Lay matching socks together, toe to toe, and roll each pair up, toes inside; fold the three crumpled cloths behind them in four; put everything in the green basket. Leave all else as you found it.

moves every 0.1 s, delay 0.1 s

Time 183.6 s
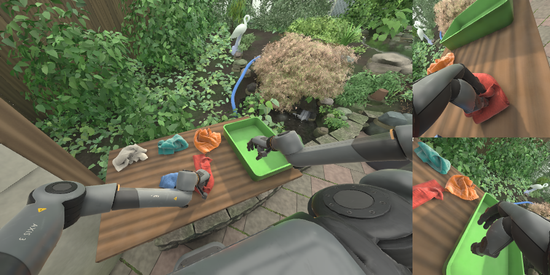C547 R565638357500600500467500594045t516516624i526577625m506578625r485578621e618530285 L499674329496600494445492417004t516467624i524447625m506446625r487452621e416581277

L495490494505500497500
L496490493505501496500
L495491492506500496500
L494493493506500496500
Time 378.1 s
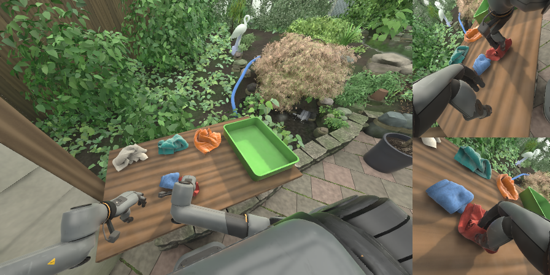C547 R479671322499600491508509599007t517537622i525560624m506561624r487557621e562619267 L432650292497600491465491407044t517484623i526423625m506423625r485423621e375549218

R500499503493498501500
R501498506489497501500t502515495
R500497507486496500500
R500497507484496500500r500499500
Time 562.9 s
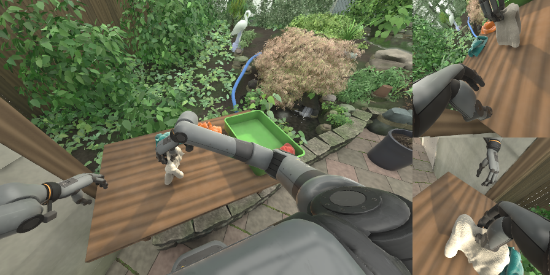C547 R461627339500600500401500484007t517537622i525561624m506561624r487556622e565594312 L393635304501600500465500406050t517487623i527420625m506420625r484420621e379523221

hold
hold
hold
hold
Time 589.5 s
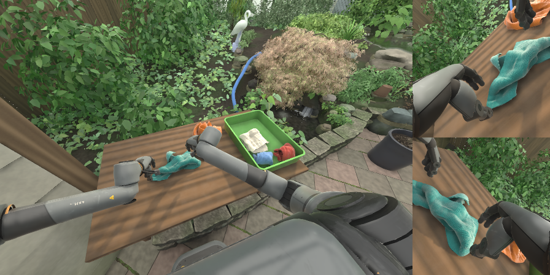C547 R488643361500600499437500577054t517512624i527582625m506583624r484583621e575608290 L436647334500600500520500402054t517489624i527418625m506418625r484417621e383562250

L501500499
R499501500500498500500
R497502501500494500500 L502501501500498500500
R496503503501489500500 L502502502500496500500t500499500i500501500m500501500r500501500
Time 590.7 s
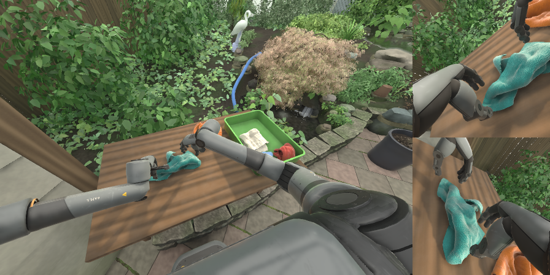C547 R482647366500600500406500534055t517511624i527582625m506583624r484583621e575600302 L440650337500600500538500408052t517487624i527419625m506419625r484419621e387567255

R493505506500482501500 L504504504500494500500m500501500
R493506505500482500500 L503504503501494500500t500502500m500501500r500501499
R494506504500484500500 L503504502501494500500
R495506504500487501500 L503505502500495501500t500499500i500501500r500501500
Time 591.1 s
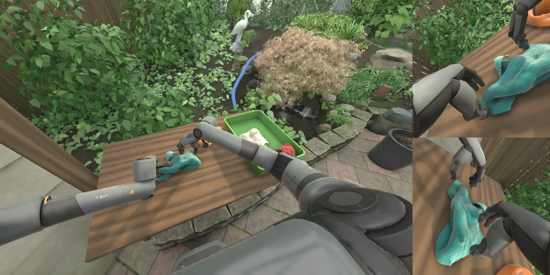C547 R479650368499600500400499507055t517511624i527582625m506583624r484583621e570595309 L441651339500600501547501412050t517486624i527420625m506420625r484420621e389570258

R496507503500490501500 L503506502500497501500t500499500
R498508501500494500500 L501506501500498500500
R500509500 L501507500e502500503
R500509500 L500508500e502501502
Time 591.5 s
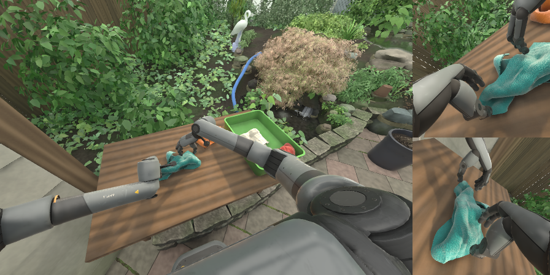C547 R477653369499600500400499495055t517511624i527582625m506583624r484583621e565594312 L442654339500600501551501414049t517486624i526421625m506420625r484420621e392573260

R500511500 L500510500e503505501
R500512500 L500512499
R500511500 L500512500
R500510500 L500511500
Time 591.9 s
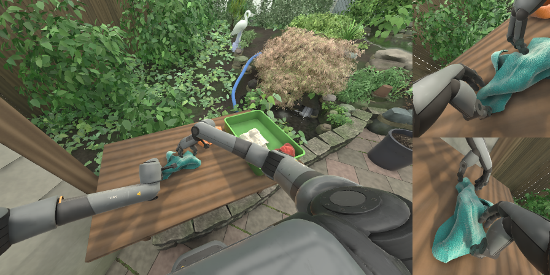C547 R477658369499600500400499495055t517511624i527582625m506583624r484583621e563595311 L442658339500600501551501414048t517486624i526421625m506420625r484420621e393575260

R500509500 L500509499
R500506500 L500506500
R500503500 L500503500
R501503500
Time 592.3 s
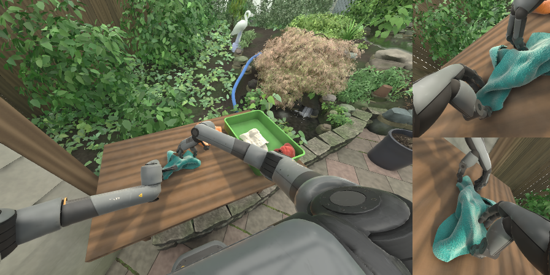C547 R477660370498600500400498495055t517511624i527583625m506583624r484583621e562596311 L442661340500600501551501414048t517485624i526421625m506420625r484420621e394577261

Lt500501500
hold
Rt500503500i500499500r500497500 Lt500498500i500501500m500501500r500504500
Rt500508500i500497500m500499500r500494500 Lt501489499i500506500m500503500r501506500
Rt501514499i499493500m500497500 Lt501480497i499511499m500506499
Rt502522496i499488499m500494499 Lt502473494i499515497m500508498r500504500
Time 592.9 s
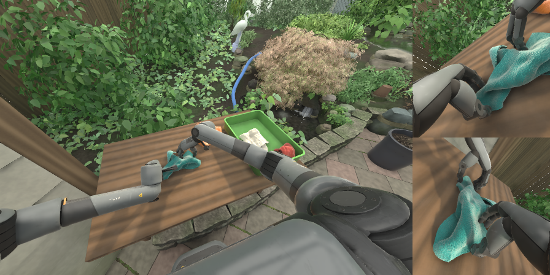C547 R477660370498600500400498495050t517515624i527582625m506582624r485579621e562596311 L442661339500600501551501414042t517481623i526424625m506422625r485424621e394577261

R500503500500500500500t502525494i499484498m500491499r500497500 L499501501501500501500t502477494i499514497m500509498r500505500
Ri499485498m500491499r500495500 Lt501488497m500508499r501507500
R501502500500500500500i499489498m500492499r501493500 Lt500500501i500503500m500505500r501508500
Rt500500501i500494499m500494500r501492500 Lt499505503i500500501m500502501r501506500
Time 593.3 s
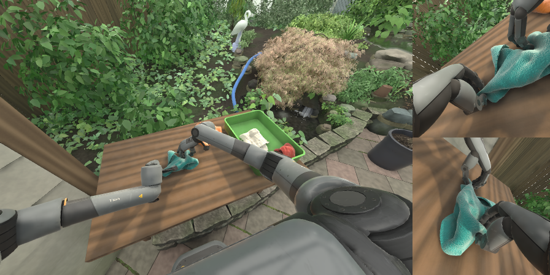C547 R477661369497600500400497495013t519540618i525568623m506573623r485574621e562596311 L442662339499600502551502414008t518459619i525437622m506432623r485431621e394577260

R502501500500500500500t499496502i500498500m500497500 L500500501501500501500t499506502m500501501
R501501500t499491504i500501501m500500501r500499500 Lt499508502i500498501m500499501r500500499
R501501500500500501500t499487504i500503502 L500501500t499509502i500498501m500500501r500498500
R500501500t499486503i500504501m500501501 L500501500501500500500t499509503i500497501
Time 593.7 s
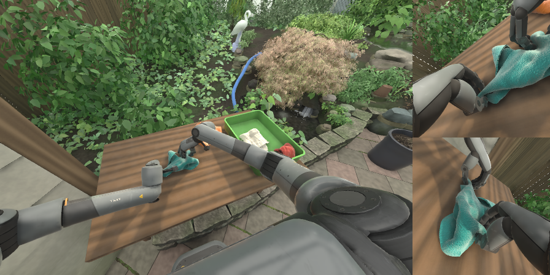C547 R477661369497600500400497495015t518536621i525566623m506569624r486568621e562596311 L442662340499600503551503414015t517466621i525435624m506433624r486435621e394577260

Rt499492502i500501501m500498501r500499499 Lt500505502m500499501r500501500
Rt500503500m500500501r500496499 Lt500496500i500503500m500501500r500505500
R500501500500500500500t501512497i500496499m500498499 Lt501486496i499509498m500505498
Rt502521494i499491498m500496498r500496500 Lt502477492i499514496m500508497
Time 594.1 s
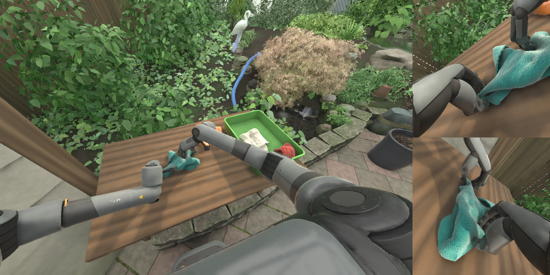C547 R477660369496600500400496495023t517528623i525567624m506569625r486567621e562596311 L442662340499600504551504414019t517469623i525435624m506433625r486436621e394577260

R500502500500500501500t502523492i499488497m500494498 L499501501501500501500t502479492i499512496m500507498r500503500
Lt502486495i499509497
Rt501511496i499491497m500496499r500498500 Lt501489497i499508498r500502500
Rt501511496m500496499r500498500 Lt501492498i499507499r500502500
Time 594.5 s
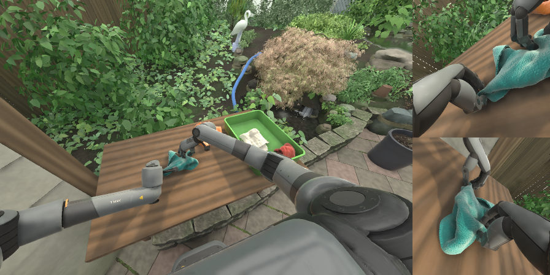C547 R477661369495600500400495495003t518544619i525562623m506565623r486564621e562596310 L442662340498600504551505414005t517460621i525439623m506438623r486440621e394578260

Rt501510496r500498500 Lt501495499i500505499m500502500r500502500
Rt501508497i499492498r500498500 L500500500t500498499i500504499r500503500
Rt500504499i499493499m500497500r500498500 Lt500499500i500503499
Rt500503499 Lt500500501m500501500
Rt500503499i500494498 Lt500500501
Rt500507498i499492498m500496499r500498500
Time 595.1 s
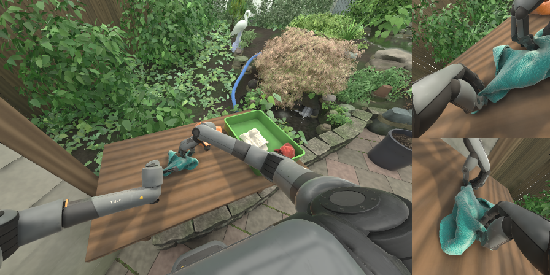C547 R477661369495600500400495495003t518544620i525562624m506564624r486560621e562596310 L442662340498600505551505414007t517462623i525439624m506438624r487443621e394578260

Lt500501500i500502500r500501500
Rt501512495i499489496m500494498 Lt500496499i500505499m500503500
Rt501515494i499487496m500494498r500499500 Lt501491497i499508498m500504499
Ri499487495m500493497 Lt502483493i499512496m500506498r500501500
Lt503478491i499514495m500507497
Rt502515493i499486495r500499500 L500501500t503478491i499514495r500501500
L500501500
Li499514495m500507498r500501500
Lt503479490m500507497
Li499515494r500501500
Lt503478490m500508497
hold
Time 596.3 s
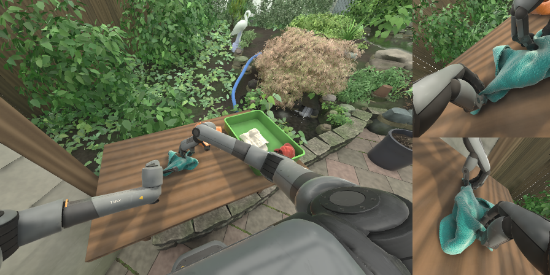C547 R477660369495600500400495495001t518545620i525562624m506563624r486558621e562596310 L442662340498600505551505414003t517460622i525441624m506441624r487446621e394578260

hold
R501498500500500499500 L500498500499500499500m500507497r500501500
R501495499500501498500 L500495501498501499500
R500492499500502498500 L499491501498503499500
R500489498500502498500 L499489501499503499500
R500486498500502498500 L499487501499503499500e495488501
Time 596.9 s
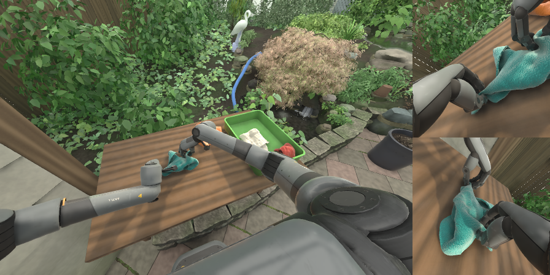C547 R477659369497600500400497496001t518545620i525562624m506563624r486558621e564596310 L442660340499600502549502413003t517461622i525441624m506441624r487446621e393576260

R501486498500503498500 L500487500498504499500
R501486498500503498500 L500486501498504499500
R501486497500502499500 L499486501499504500500
R501485498500502500500e508495502 L499485501499505500500
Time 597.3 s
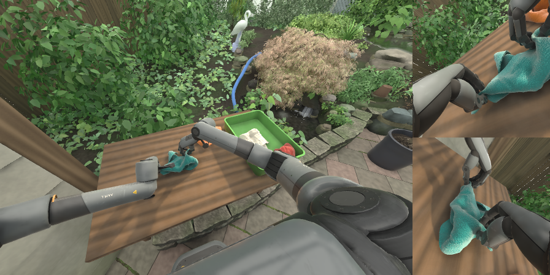C547 R477653368500600500400500500001t518545620i525561624m506563624r486558621e566595311 L441654340501600500545500411003t517461622i525441624m506441624r487446621e391571260

R501484498500503500500 L498484501500505500500
R501483498500503500500 L499482501500506500500
R502483497500504500500 L499482501500506500500
R502482497500504500500 L499481502500507500500
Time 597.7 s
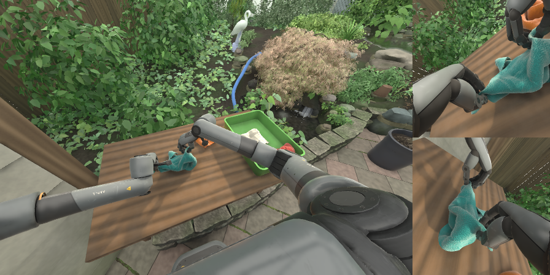C547 R478646367500600500400500504001t518545620i525561624m506563624r486558621e569593311 L441648341500600500538500407003t518461622i525441624m506441624r487446621e388567258

R503481497500504500500 L499480502500507500500e493483497
R503481498500504500500 L498480501500507500500
R502481497500504500500 L498479501500508500500
R502481497499504500500 L498479502500508500500
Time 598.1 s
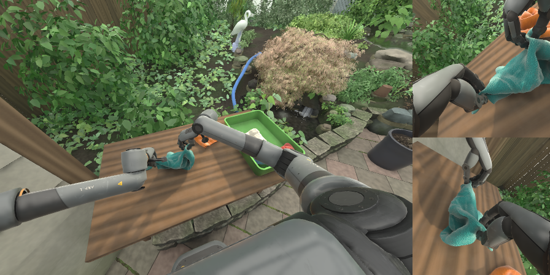C547 R479638366500600500401500511001t518545620i525561624m506563624r486558621e573592311 L440639341500600500528500404003t518461622i525441624m506441624r487446621e385560257

R502481497499504500500t502515493 L499479502500508499500
R502481497500504500500 L499480502500507499500
R503482497500504500500 L498480502500507500500
R503482498500504500500 L499482501500507500500
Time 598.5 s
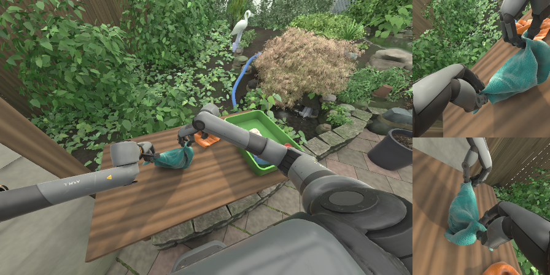C547 R480629365500600500401500517001t518545620i525561624m506563624r486558621e576591311 L440630342501600500517500401003t518461622i525441624m506441624r487446621e383554254

R502482497500504500500 L499482501500507500500e497484496
R501483497500504500500 L499483501500507500500e498484498
R502484497500504499500 L499482502500508500500
R502483497500504499500 L499483501499508500500
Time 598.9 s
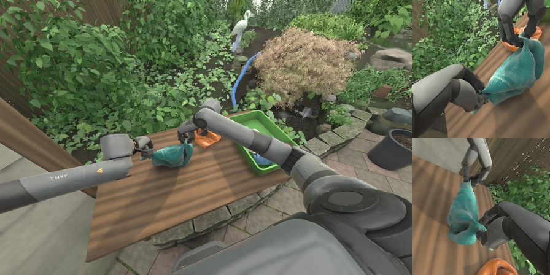C547 R481622364500600500403500523001t518545620i525561624m506563624r486558621e578590311 L439623343501600500506500400003t519460622i525441624m506442624r487446621e382548253

R502482497500504500500 L498482502500507500500
R502483497500504500500 L499483502500507500500
R502483496500505500500 L499483501500507500500
R502483497500505500500 L500482501500507500500
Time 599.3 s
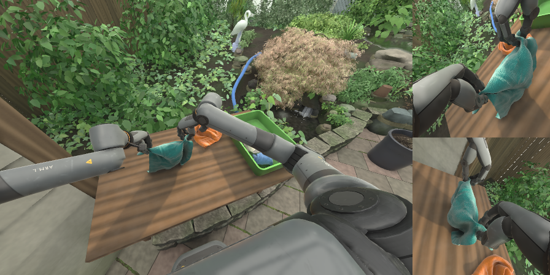C547 R482615362500600500404500529001t518545620i525561624m506563624r486558621e579588312 L439615344501600500495500400003t519460622i525441624m506442624r487446621e381543251

R502483497500504500500 L499483501500507500500
R501483498500504500500 L500483501500507500500
R501483498500504500500 L499483500500506500500
R501482498500503500500 L499482500500506500500
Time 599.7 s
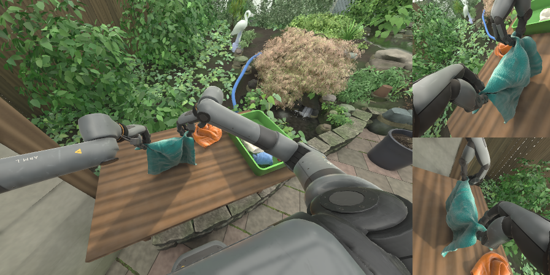C547 R482607361500600500407500536001t517545620i525561624m506563624r486558621e580586312 L438608344501600500484500401003t519460622i525441624m506442624r487447621e380538249

R501481498500503500500 L500481500500506500500
R501480498500503500500 L500480500500505500500
R501480498500503500500 L500480499500505500500e501486496
R501481499500503500500 L501480499500505500500
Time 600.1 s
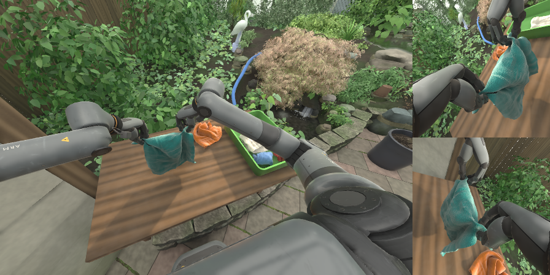C547 R483599360500600500408500540001t517545620i525561624m506563624r486558621e580584314 L438599344501600500476500403003t519460622i525441624m506442624r487447621e380533247

R501482499500503500500 L500482500500505500500
R501485499500503500500 L500485500500504500500
R501488499 L500488500499503500500
R500493499 L500493500
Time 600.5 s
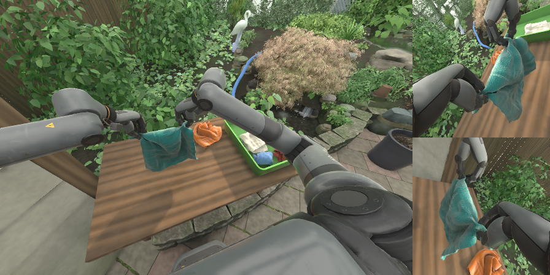C547 R483591360500600500410500544001t517545620i525561624m506563624r486558621e579582316 L438592344501600500469500405003t520460622i525441624m506442624r487447621e381529246

L500498500500501500500
L500500500
hold
hold
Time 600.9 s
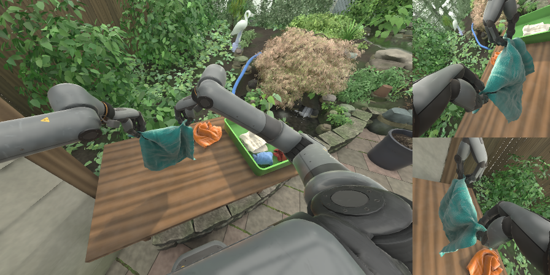C547 R483589360500600500411500545001t517545620i525561624m506563624r486558621e579581316 L438590344501600500468500405003t520460622i525441624m506442624r487447621e381528246

hold
hold
hold
hold
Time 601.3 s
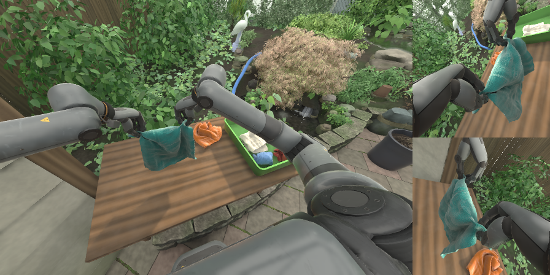C547 R483590360500600500411500545001t517545620i525561624m506563624r486558621e579581316 L438590344501600500468500405003t520460622i525441624m506442624r487447621e381528246

hold
hold
hold
hold
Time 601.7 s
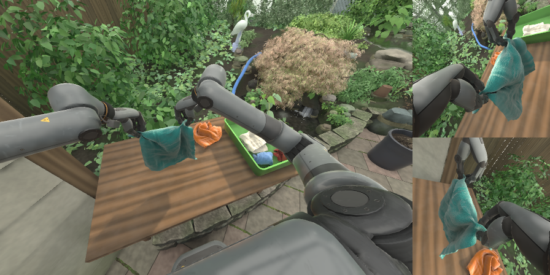C547 R483590360500600500411500545001t517545620i525561624m506563624r486558621e579581316 L438590344501600500468500405003t520460622i525441624m506442624r487447621e381528246

hold
hold
hold
hold
